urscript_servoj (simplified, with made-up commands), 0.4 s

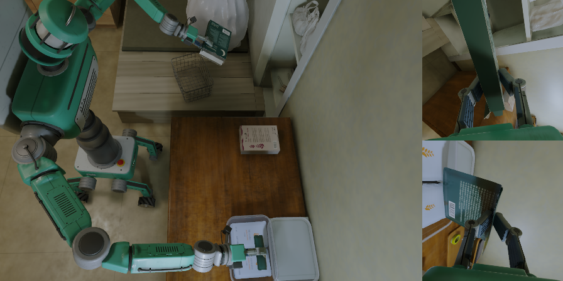R joints 91 53 71 61 -37 -3 46, 796 -528 708, 94 14 -31, 31 5 95, 2. L joints 44 79 121 124 20 41 -27, 556 417 658, 88 -8 -46, 45 -12 88, 23. Torso joints 242. Base. Camera 567 -620 1787, 2 42 -91, 100 6 5
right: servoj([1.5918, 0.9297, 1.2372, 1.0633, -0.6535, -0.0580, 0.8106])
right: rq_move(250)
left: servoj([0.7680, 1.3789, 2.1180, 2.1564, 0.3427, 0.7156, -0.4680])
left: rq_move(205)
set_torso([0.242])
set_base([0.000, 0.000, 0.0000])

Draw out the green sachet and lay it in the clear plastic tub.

right: servoj([1.4615, 0.7851, 1.4425, 0.7988, -0.6459, -0.1700, 0.7006])
right: rq_move(255)
left: servoj([0.7688, 1.5194, 2.0549, 2.0965, 0.4374, 0.6577, -0.3957])
left: rq_move(222)
set_base([0.000, 0.000, 0.0002])
